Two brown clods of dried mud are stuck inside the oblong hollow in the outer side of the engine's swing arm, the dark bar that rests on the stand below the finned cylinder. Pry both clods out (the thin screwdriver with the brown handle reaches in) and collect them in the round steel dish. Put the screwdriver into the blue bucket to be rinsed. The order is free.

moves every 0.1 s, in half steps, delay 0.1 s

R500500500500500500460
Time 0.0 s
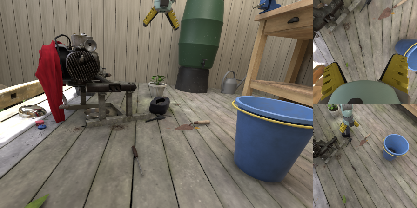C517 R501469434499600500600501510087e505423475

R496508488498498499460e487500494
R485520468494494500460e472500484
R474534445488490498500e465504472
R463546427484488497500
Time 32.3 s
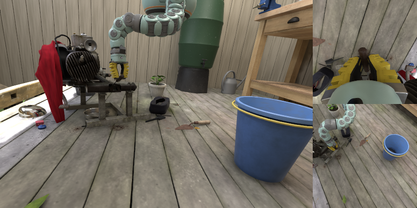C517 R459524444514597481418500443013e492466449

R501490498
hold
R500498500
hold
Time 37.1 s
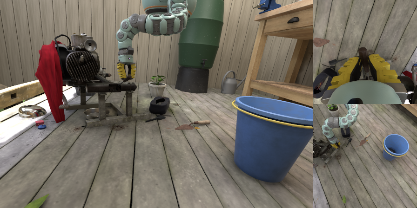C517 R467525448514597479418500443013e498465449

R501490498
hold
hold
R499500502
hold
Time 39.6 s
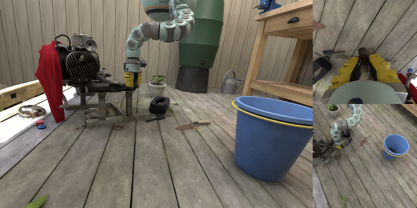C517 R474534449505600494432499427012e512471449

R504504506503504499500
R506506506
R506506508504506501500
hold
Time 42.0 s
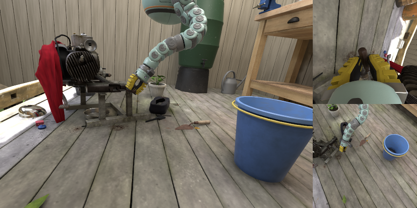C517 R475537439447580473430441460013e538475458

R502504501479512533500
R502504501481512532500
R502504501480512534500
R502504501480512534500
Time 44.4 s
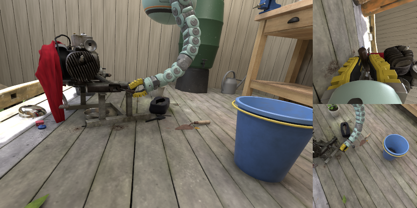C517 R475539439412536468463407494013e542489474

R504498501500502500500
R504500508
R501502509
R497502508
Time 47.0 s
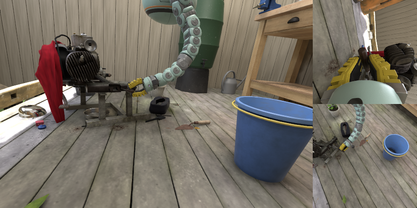C517 R474539441412537470463407496013e542489475

R494502511
hold
hold
hold
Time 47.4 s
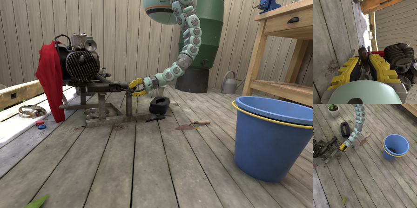C517 R474539441412537470463407495013e542489475

R492502510
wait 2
R494502506
R497500503
R497500501
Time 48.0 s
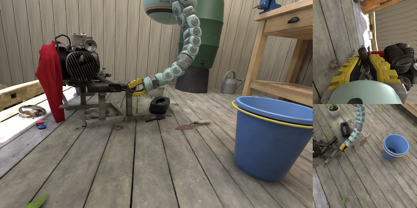C517 R474539441412537470463407496013e542489475

R498500499
R496500499
R495500503
R494500504
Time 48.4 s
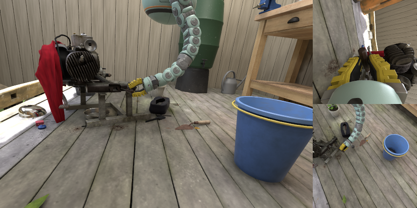C517 R474539441412537470463407496013e542489474

R496502507
R496502507
R497502509
R496502511
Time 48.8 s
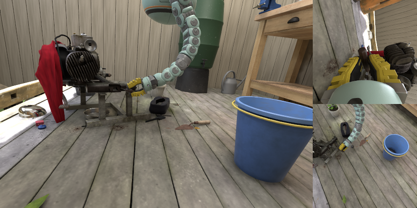C517 R472539442412537470463407495013e541489475

R496502511
R494502513
R494502513
R494502513
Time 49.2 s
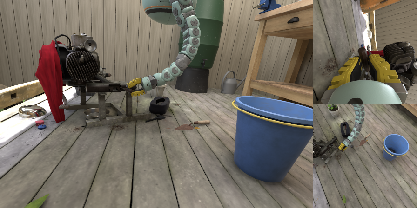C517 R472539443412536470463407495013e541489476

R496504513
R496504513
R496502513
hold
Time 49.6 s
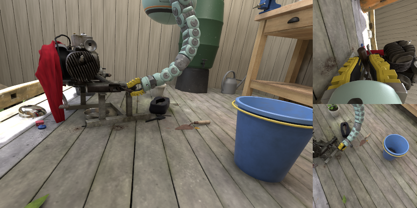C517 R471539445412536470463407495012e541490477

R498502506
hold
hold
R496500505
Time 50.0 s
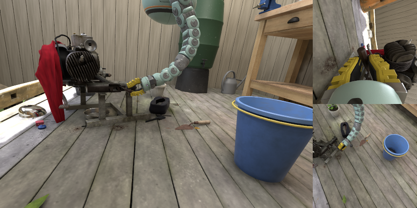C517 R471539446412537470463407495012e541490478

hold
R499500502
R503500499
R506500496
R506500494
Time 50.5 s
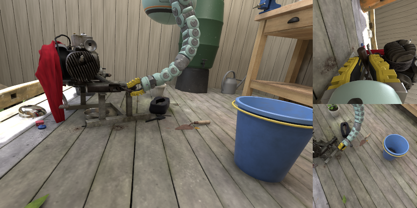C517 R471539446412537470463407495012e541490477

R509500491
R508500490
R507500492
R504500495
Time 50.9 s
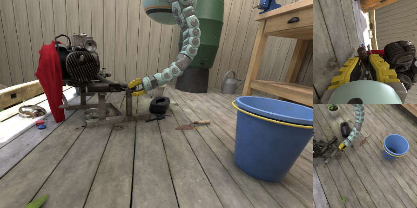C517 R473539444412537470463407496012e541489476

hold
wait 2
R502500501
R504502501
R504504499
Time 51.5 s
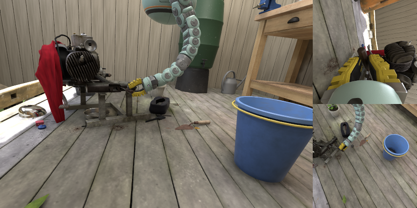C517 R473539443412537470463407496012e542489476

R503508499
R500508500
R499508502
R498506506
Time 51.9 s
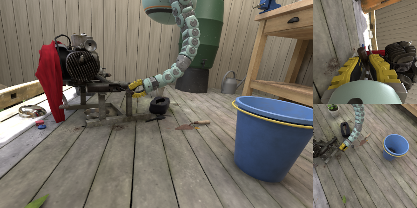C517 R474541443412536470463407495012e541490476

R497506508
R495504509
R495502509
R495500509
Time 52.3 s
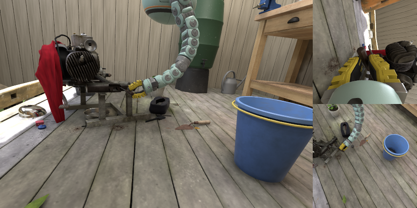C517 R473542444412537470463407495011e540490476

R495500509
R495500509
R494502511
R496502511
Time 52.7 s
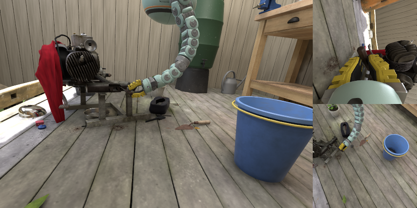C517 R472541445412537470463407495010e540490477

R497502509
hold
hold
hold
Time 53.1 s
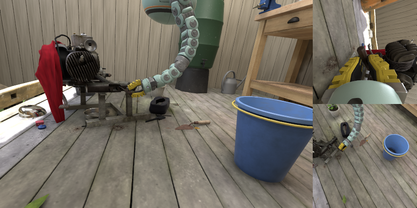C517 R472541446412536470463407495009e540491478

hold
Re494502511
hold
R498502506e489504520
Re487504519
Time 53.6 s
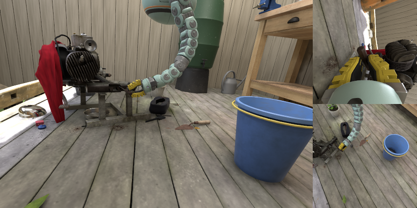C517 R472541446412536470463407495009e539491479

Re485504520
R497500501e486502516
Re484504516
hold
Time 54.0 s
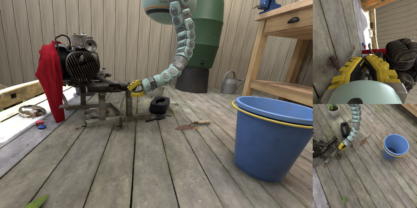C517 R472542446412537470462407496000e537491483

R500500500
hold
hold
hold
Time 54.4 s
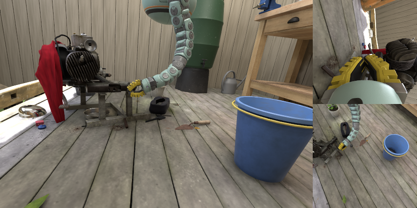C517 R472542446412537470462407496000e536492484

hold
R499496497509500503520
R497492495520498504500
R499488491530498506500
R499488489537498508500
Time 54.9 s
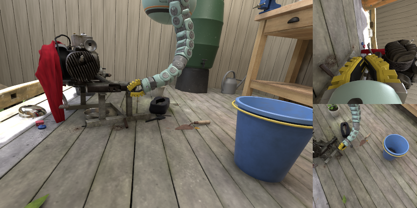C517 R472541446412537472464407490000e536491483

R499486489541498509500
R497486491541498509500
R496486492541498509500
R496486492540498507500
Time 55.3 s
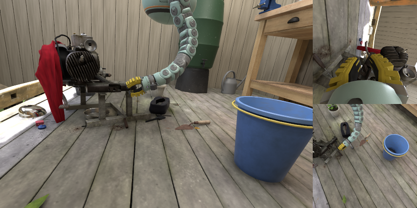C517 R471538444410538481470411465022e540489476

R496486492540500505500
R496486492540500505500
R494486492542500506500
R494486494543498504500
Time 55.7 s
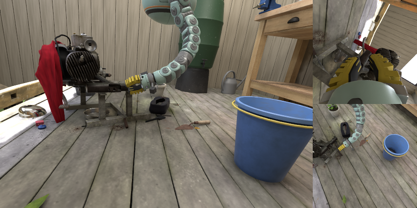C517 R470535443408538492474423442022e541487468

R495486496542500501500
R495486496542500501500
R495486496542502501500
R492486497542502499500
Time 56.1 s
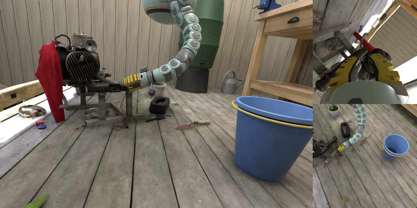C517 R469532442407537502475443422022e541485461

R492486499541502497500
R492486499541502497500
R494486500541502497500
R494486500542502495500
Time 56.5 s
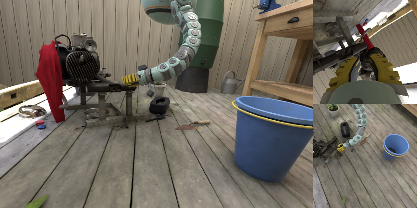C517 R468529441407535514474468409022e539483455

R491486503542504493500
R489486503540504492500
R488486504540504492500
R488486504541502490500
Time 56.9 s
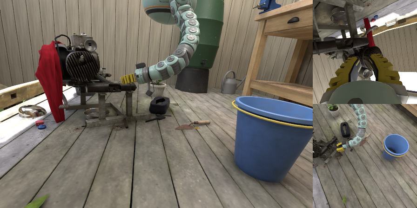C517 R466527442409533526471496404022e536481449

R487486506539504490500
R489486509540504488500
R489488507538504487500
R489486509540504486500
